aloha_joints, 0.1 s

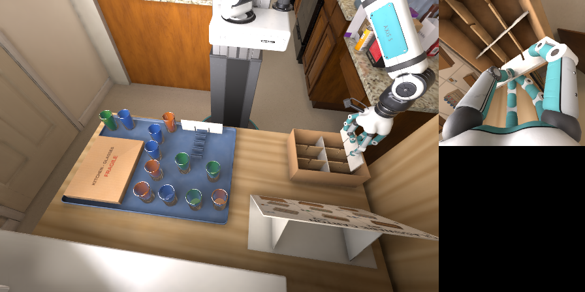R joints -48 54 74 0 52 -43, 499 484 975, 0 0 -100, 0 100 0, 4, tips 0 -6 145, 55 -18 147, 7 10 145, -7 10 145, -54 -18 147. Torso joints 806. Base. Camera 986 47 1552, -56 -6 -83, -14 99 2
[-0.831, 0.943, 1.296, 0.007, 0.901, -0.743, 0.03, 0.000, -0.006, 0.145, 0.055, -0.018, 0.147, 0.007, 0.010, 0.145, -0.007, 0.010, 0.145, -0.054, -0.018, 0.147, 0.806, 0.000, 0.000, 0.000]

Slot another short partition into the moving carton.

[-0.837, 0.955, 1.274, 0.008, 0.905, -0.760, 0.00, 0.000, 0.003, 0.140, 0.054, -0.017, 0.147, 0.004, 0.005, 0.142, -0.004, 0.005, 0.142, -0.055, -0.018, 0.147, 0.806, 0.000, 0.000, 0.000]
